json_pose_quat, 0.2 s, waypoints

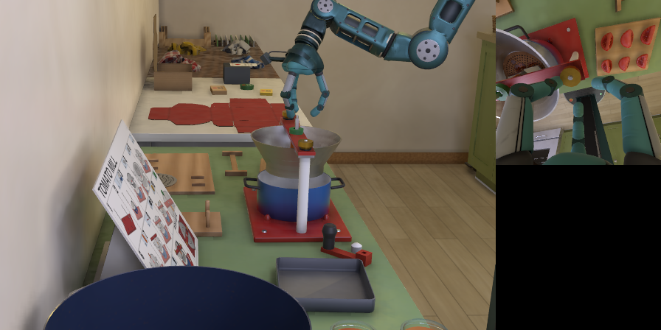R 500 -64 980, 1 0 -100, -71 -71 -1, 51, tips 0 -36 153, 28 16 152, -28 16 152. Base. Camera 749 1605 1356, -7 -95 -30, -100 7 2
{"arm": {"position": [0.500, -0.064, 0.980], "rotation": [0.004, -0.924, 0.381, -0.003], "gripper": 0.051, "thumb": [0.000, -0.036, 0.153], "index": [0.028, 0.016, 0.152], "middle": [-0.028, 0.016, 0.152]}, "base": [0.000, 0.000, 0.000]}

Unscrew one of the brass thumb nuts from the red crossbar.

{"arm": {"position": [0.487, -0.078, 0.980], "rotation": [0.002, -0.925, 0.381, -0.002], "gripper": 0.048, "thumb": [0.000, -0.032, 0.152]}}
